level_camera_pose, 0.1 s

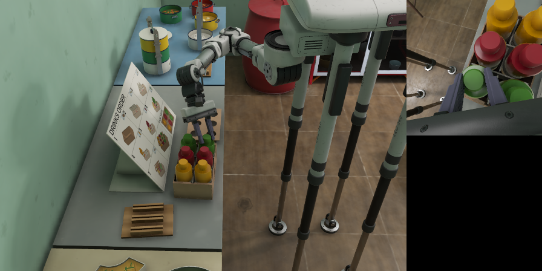R -19 935 1072, 25 82 -51, -89 -1 -45, 31. Base. Camera 1065, -2 65 76, 100 3 0
R495734518525582449411499455031 B500500500

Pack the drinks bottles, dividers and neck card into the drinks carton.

R495734518525582449411499455047
